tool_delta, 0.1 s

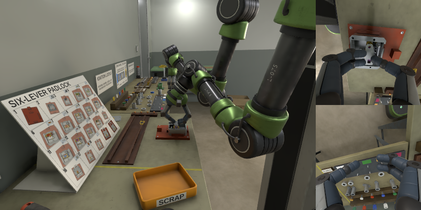R 88 264 1169, 0 100 0, -25 0 -97, 34, tips 0 -26 130, 12 25 131, -12 25 131. L 73 324 752, 0 100 0, -100 0 9, 9, tips 0 14 129, 12 -12 131, -12 -12 131. Base. Camera 372, -1 30 95, 100 2 0

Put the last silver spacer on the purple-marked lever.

R500500500500500500499t500500501i500500500m500500500 L500500505500500500491t500496498i500503499m500503499
